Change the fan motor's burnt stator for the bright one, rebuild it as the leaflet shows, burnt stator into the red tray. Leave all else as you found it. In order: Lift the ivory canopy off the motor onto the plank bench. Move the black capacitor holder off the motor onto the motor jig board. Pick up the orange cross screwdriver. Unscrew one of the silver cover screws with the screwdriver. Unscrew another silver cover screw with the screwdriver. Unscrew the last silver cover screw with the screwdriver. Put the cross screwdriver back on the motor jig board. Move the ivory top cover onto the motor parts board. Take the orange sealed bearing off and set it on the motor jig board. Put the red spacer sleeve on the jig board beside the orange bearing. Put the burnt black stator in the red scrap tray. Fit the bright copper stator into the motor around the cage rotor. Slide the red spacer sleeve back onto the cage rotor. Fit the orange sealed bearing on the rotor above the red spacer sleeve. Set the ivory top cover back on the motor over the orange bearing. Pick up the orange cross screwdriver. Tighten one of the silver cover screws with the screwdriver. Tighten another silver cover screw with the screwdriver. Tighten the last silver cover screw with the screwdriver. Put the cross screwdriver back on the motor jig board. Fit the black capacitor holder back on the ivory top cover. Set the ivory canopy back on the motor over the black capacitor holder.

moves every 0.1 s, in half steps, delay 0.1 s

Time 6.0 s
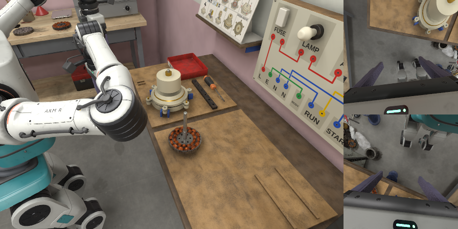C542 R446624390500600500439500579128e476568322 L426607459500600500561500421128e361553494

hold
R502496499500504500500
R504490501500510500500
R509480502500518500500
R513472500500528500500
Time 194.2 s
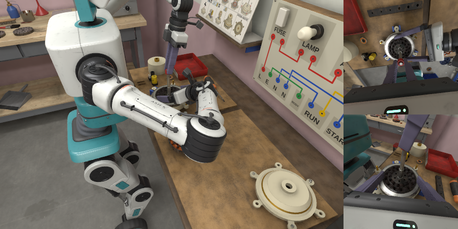C542 R497648445452552570583500556118e517592327 L496620446478597492533499406024e470546515

L488456558e466488539
L484494580e461506559
L481528591e458520569
L481556585
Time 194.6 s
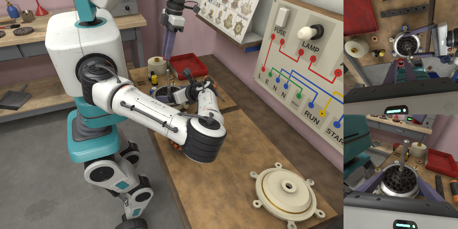C542 R497648445452552570583500556118e517592327 L494610458478597491533499406024e463543523

L485570575
L486580567
L490584564
L490586559e475538536
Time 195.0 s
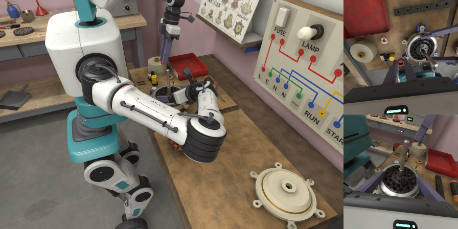C542 R497648445452552570583500556118e517592326 L490627477477597491533499406024e455552537

L491586553
L492584538
L496584522
L499578511
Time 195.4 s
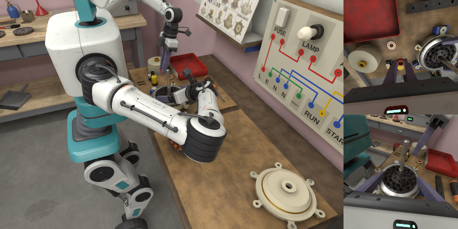C542 R497648445452552570583500556118e517592326 L488646487477597491533499406024e451561544

L501570504e514528498
L502550499e512516497
L502530499
L502514499
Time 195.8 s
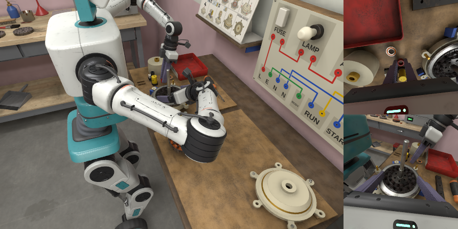C542 R497648445452552570583500556118e517592326 L488658487477597492533500405024e454568544

hold
L500502500
hold
L500502500500500500514
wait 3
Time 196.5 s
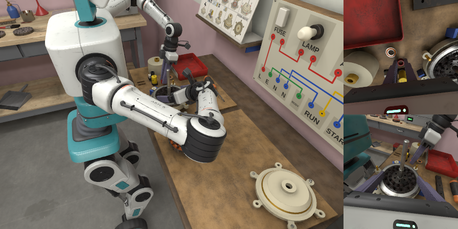C542 R497648445452552570583500556118e517592327 L488660487477597492533500405024e454569544

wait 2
L500498500
L502488499501494498500
L502474501501488498500
L502456501503480495500
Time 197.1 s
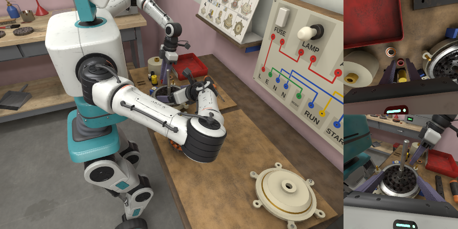C542 R497648445452552570583500556118e517592327 L488659487478597492534500406038e454568544

L505442496506472492500
L507440490505466490500
L511446482506466492500e488462495
R499504498 L514456471506466492500e505460482
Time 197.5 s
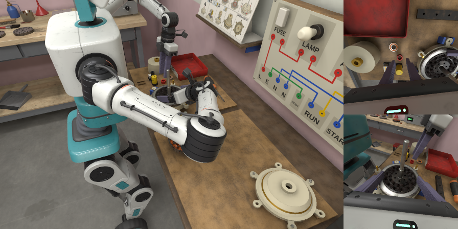C542 R497648445452552570583500556118e517592327 L489647486486599491552500415038e449562545

R499500498 L519464457507466494500
R500496500 L523472443507466494500
R500494500498500501510 L528480433507466494500
R500494500 L527484429507466494500
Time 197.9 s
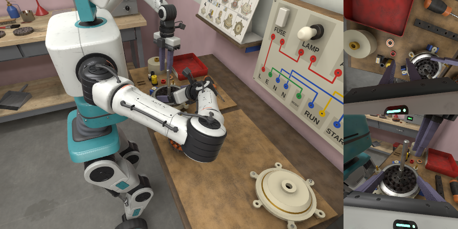C542 R497648445452553570583500556118e517591326 L493639477493600494572501431038e453554539

L527484429507466494500e545464435
L525484428507466494500e542464431
L516488428505470494500e538472432
R500504500 L501492433501478498500e529478443
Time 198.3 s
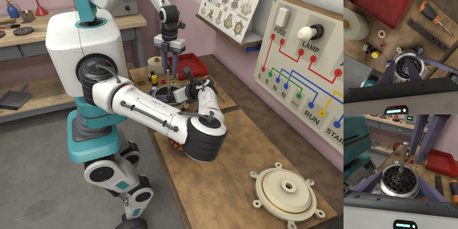C542 R497647445452553570583500556128e517591327 L498635461499600499588500452038e463546525

R500508500 L489498441500486500500
R500510500 L486500454499492498500
R500510500 L491500469499496498500
L494500485
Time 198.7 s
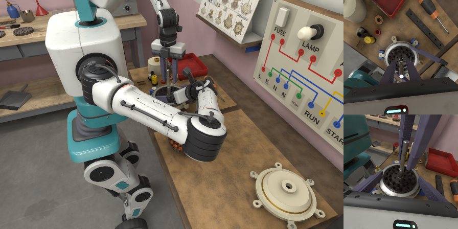C542 R497648445452553570583500556128e517591327 L497634448500600500593500463038e468542514

hold
hold
L502500501498500501462
hold
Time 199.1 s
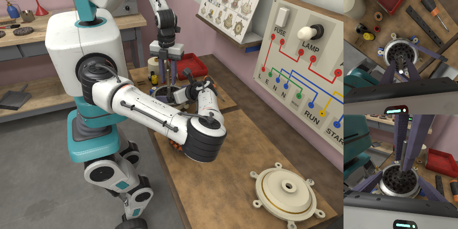C542 R497648445452552570583500556128e517592327 L496634447501600500593499464038e469542512

hold
hold
hold
hold
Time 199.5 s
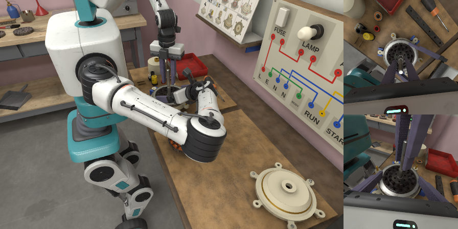C542 R497648445452552570583500556128e517592327 L496634447501600499593499464021e469542513

hold
hold
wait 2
L500498500500508500500
L500494500500516500500
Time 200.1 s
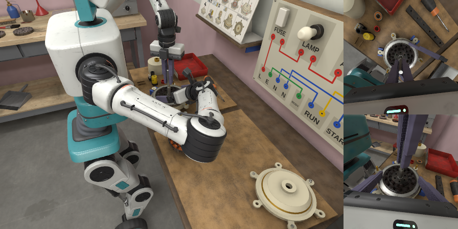C542 R497648445452552570583500556128e517592327 L496634447500600499593499463013e469542513

L500492500502528499500
L500488500502540499500
L500488500502568499500
L500486500500594500500e505520511
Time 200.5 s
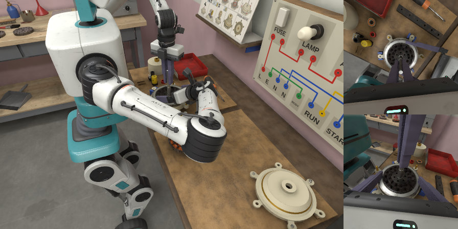C542 R497648445452552570583500556128e517592327 L496634447500600500580500441013e469544514

L500486500500606500500e505520511
L500486500500608500500e505522511
L500484500502608499500e507522508
L500484500502608499500e507522508
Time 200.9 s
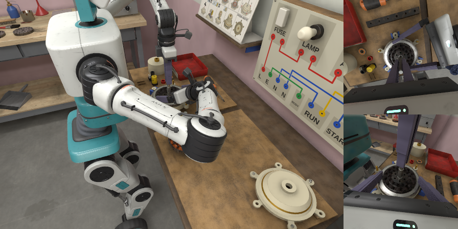C542 R498648445452552570583500556128e517592327 L496634447500600500513500401013e471550516

L500484500500608500500e506520507
L500484500500608500500e504518507
L499484498502608499500e506516505
L499484498502608499500e505516503
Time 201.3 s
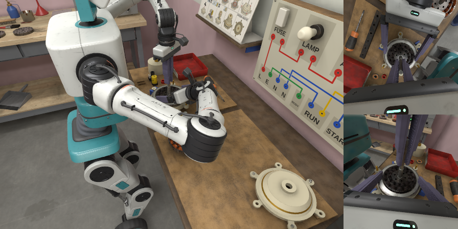C542 R498648445452552570583500556128e517592326 L496634447500600500445500417013e473556518

L499484498500608500500e504516505
L499484498500608500500e504516505
L499484498500608500500e503514503
L499484498500608500500e503514503
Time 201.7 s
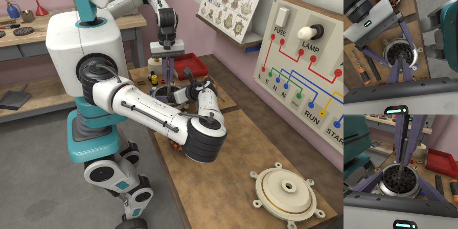C542 R498648445452552570583500556128e517592327 L496633447500600500400500493013e475561519

L499484498500608500500e503514503
L499484498500608500500e503514503
L498484499500608500500e501512504
L498486499500608500500e502512501
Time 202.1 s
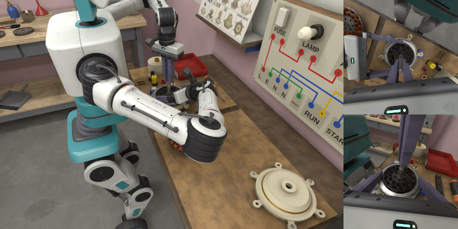C542 R498648445452552570583500556128e517592327 L496633447500600500427500568013e476565519

L498486499500608500500e502512501
L500486500500600500500e502508499
L499488498501562502500
hold
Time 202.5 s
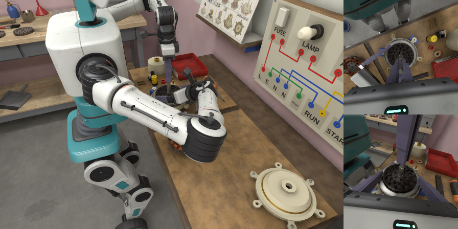C542 R497648445452552570583500556128e517592327 L496631447501600500494500600013e476568519

L500494500500502500500
hold
R501508498
R501496498
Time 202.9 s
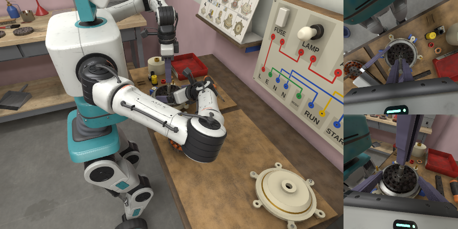C542 R497648445452552570583500556128e517592327 L496632447500600500497500600013e477569519

R504482493
R517460474
R531446451 L498488501
R542438436499498498500 L498478499500496500500
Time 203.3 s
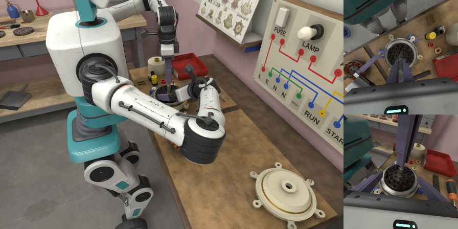C542 R500642441452553570583500556128e515590324 L496632447500600500497500600013e477569519

R544438429497496497460 L499464498500490500500
R536442423491492490460 L500440500500480500500
R524450420484486482460 L499422504499470498500
R512462426479482477500e483464484 L506426527499466498500
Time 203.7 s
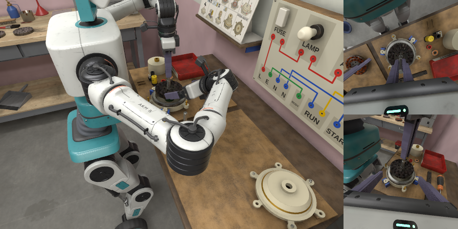C542 R508631427453557567581499558128e508584314 L496625447500600500489500599013e476565519

R504472434477480478500 L515452552500464500500
R503476439476478476460 L521480573500462500500e465496550
R502476437476478476460 L524494583500462500500e460502556
R502474435478480475471 L523500585500464500500e459506552
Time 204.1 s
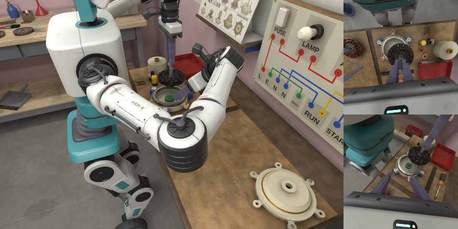C542 R510623410456577547570496571058e505577312 L500616459500600500459501591013e471561525

R502474437478480475500 L523498585500464500500e461508545
R502474437476480476500 L524496583502462499500e462506540
R503474439476480476500 L525498584502462499500e463506536
R502478443478478475500 L525498584500464500500e462506534
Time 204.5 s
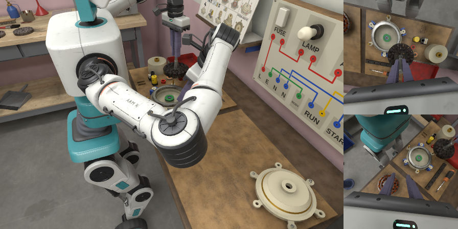C542 R510617396467590527558497581040e503573311 L506617478500600500435500576013e462564536

R502484451480478475500 L522496583500464500500e467506529
R501492462484476473500 L525496584500462500500e471506523
R501498468486476473500 L525498584500462500500e473506521
R500500473488476474500 L524498583502464499500e474504518
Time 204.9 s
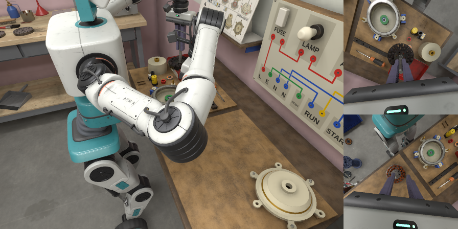C542 R511614387482598509543499590040e502569311 L512619497500600499416500554013e455566542

R501500477490478474500 L524496583502464499500e477504515
R501500481492482479500 L521496579500464500500e483504511
R500500487494488487500 L521496573500468500500e486502508
R498500494496494495500 L516494556502476499500e491500505
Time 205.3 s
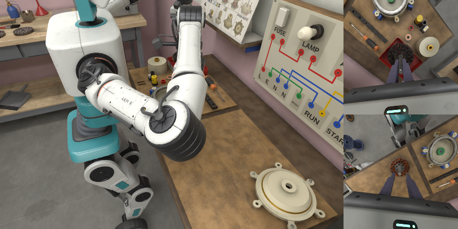C542 R511614382499600501529500596040e501568310 L517620515500600499404500529013e451568546

L510492535502484499500e496498501
L504490513e498494499
hold
L501488496499500498500
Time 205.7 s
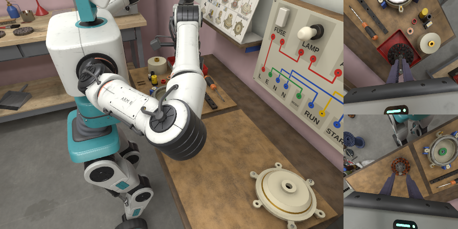C542 R511614382500600500527500596040e501568310 L519621522500600500402500519013e450568546

hold
hold
hold
R499500498
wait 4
R497500497 L497490497
hold
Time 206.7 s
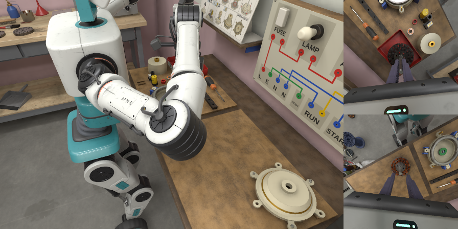C542 R511614382500600500527500596040e502568310 L519620521500600500402500519013e450568546

hold
hold
R498512499 L499498498
R495530497 L501512498
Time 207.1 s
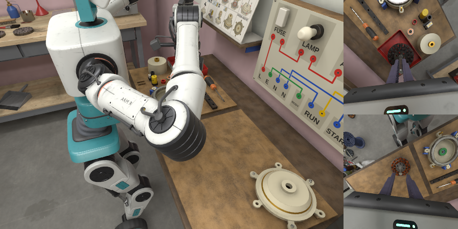C542 R511614382500600500527500596040e501568310 L519620521500600500402500519013e450568546

R497554497 L501532498
R497572497 L499546498501500502500
R498578499 L499546498
R499572498 L499536498
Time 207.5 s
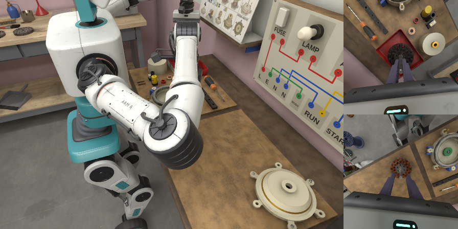C542 R510625381500600499528501596040e500572308 L520628521500600500402500519013e450571547

R499554498 L499522498
R498532499 L498512499
R498514499
R499504498 L498492499
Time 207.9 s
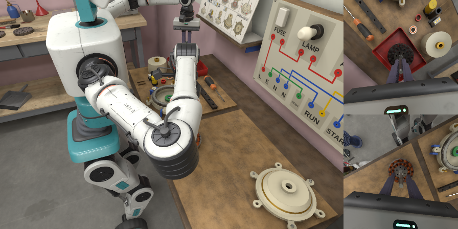C542 R510637381500600499527501596040e500576307 L520636521500600500402500519013e450575548

hold
R500498500502500499460
hold
hold
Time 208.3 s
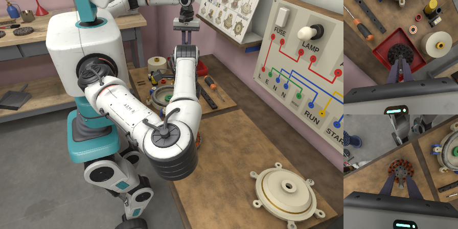C542 R510638381500600500528500596040e499577307 L520636521500600500402500519013e450575548

R498500499
hold
hold
hold
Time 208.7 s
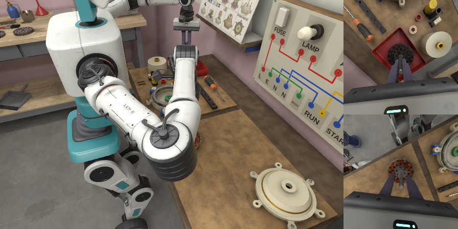C542 R510638381500600500527500596040e499577307 L520636521500600500402500519013e450575548

hold
hold
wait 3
L499500498500500500527
hold
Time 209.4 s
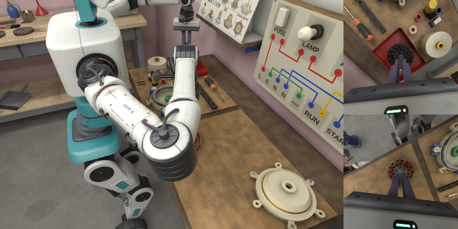C542 R510638381500600501527499596012e499577307 L520636521500600500402500519013e450575548

hold
hold
hold
L498502501
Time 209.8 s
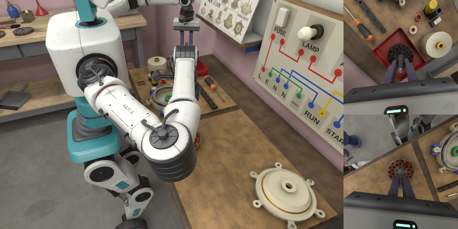C542 R510638381500600501527499596012e499577306 L520636520500600500402500519039e450575548

R499494498 L498496501500496500500
R499482498 L498482501500490500500e499484498
R500458500 L498460501500482500500
R500426500 L498438501500472500500
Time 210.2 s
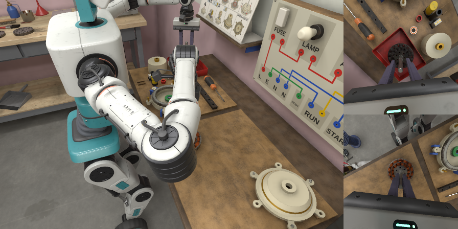C542 R510637381500600501527499596012e499577306 L520635520500600500401500516040e449574548

R495410518e522456527 L498428499500466500500
R490424551e541448546 L498428499500464500500
R484454580e558452570 L491444490498462501500
R480480595e563456588 L480470481500462500500
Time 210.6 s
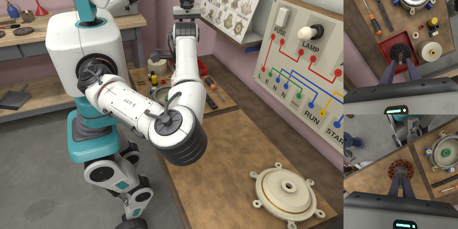C542 R509623385500600500528500596012e504569312 L519620520500600500400500492040e450567546

R478490602e559456601 L473488472500464500500
R474492604e551458610 L469500465500462500500
R474492604e542464613 L468504462498462501500
R476492603e531468614 L466506462498462501500
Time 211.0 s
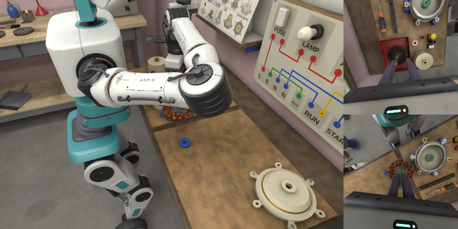C542 R504621407500600499528501596012e518560334 L514616514501600500407501463040e448564547

R477492605e521472613 L466506464500462500500
R477492605e512476611 L466506462501462502500
R477492599e504482605 L466504462499462502500
R478492590e497486595 L468504463498462501500
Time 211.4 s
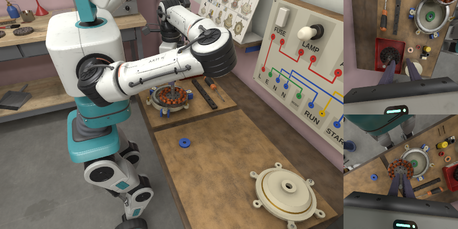C542 R499622430500600499528501596012e524555359 L507617506500600501421501438040e446564548

R483492570e492490573 L469508465498462501500
R489490547e493492546 L470512467499464502500
R497490524e495494524 L474516470499464504500
R500492508e497496509 L478520473500462506500
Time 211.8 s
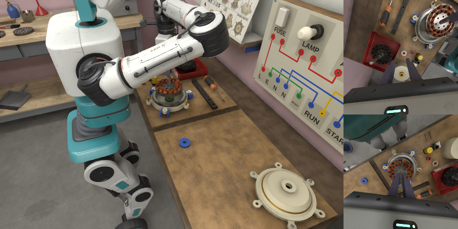C542 R496622445500600500528500596012e523553375 L500619499500600500442500419040e444563548

Re498498501 L479526477500462508500
L480532483501464510500
L483534486501464510500
L486536487501464510500
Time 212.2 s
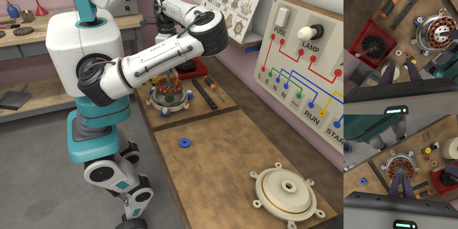C542 R496622446500600500528500596012e523553376 L495625494494600500467498406040e446563547

L486536487501464510500
L485536486501464510500
L485536486501464510500
L485536486501464510500
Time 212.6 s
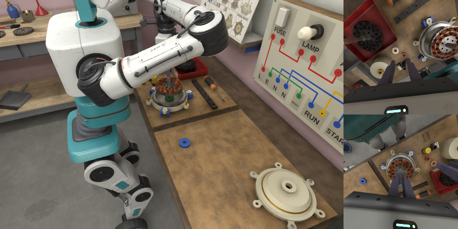C542 R496622446500600500528500596012e523553376 L492633491486599498495498400040e449566546

L486536487501464510500
L486536487498466509500e504508499
L486530489500470508500e504506499
L491520492500478506500
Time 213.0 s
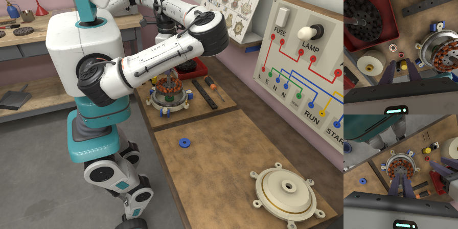C542 R496622446500600500528500596012e523553376 L489641488479598494522499402040e451569546

L496512493499488502500
R498492501
L498500501
L498500501500500500500
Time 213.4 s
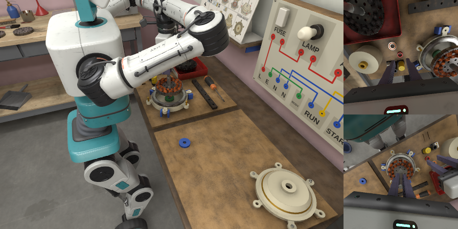C542 R496622446500600500528500596012e523553376 L488644487477597492533500405040e451570546

hold
hold
L500498500
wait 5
R500490500 L500500500
hold
hold
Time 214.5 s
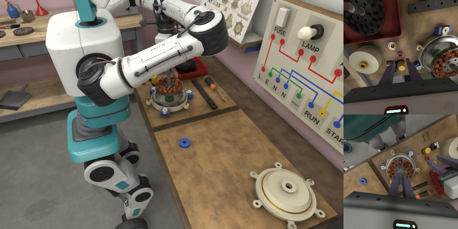C542 R496622446500600500528500596012e523553376 L488644487477597492533500405040e451570546

R500492500
L498500501
R500494500 L498502501
R500500500 L498508501
R500510500 L500518500
R499526498498498501500 L500534500502500499500
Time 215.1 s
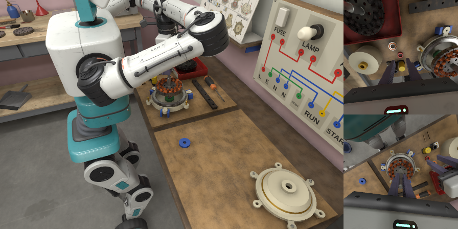C542 R496623447500600500528500596012e523553376 L488646487477597492533499405040e451571546

R498538499 L498548501
R498536501 L498552499
R500524500 L499546498
R500514500e501502502 L500532500
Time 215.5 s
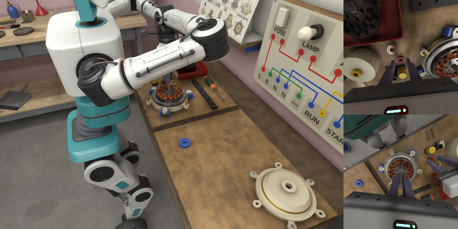C542 R496632447500600500527500596012e525558377 L488656487477597492532500405040e452575546

R499508498e499500502 L498520501
Re499500502 L500510500
hold
hold
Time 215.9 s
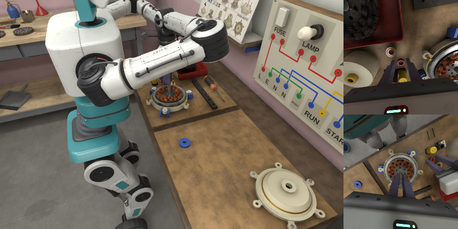C542 R496634447500600500527500596012e525559378 L488660487477597492533500405040e453578546

hold
R500504500 L500500500500500500460
R500510500
R500512500
R502514499
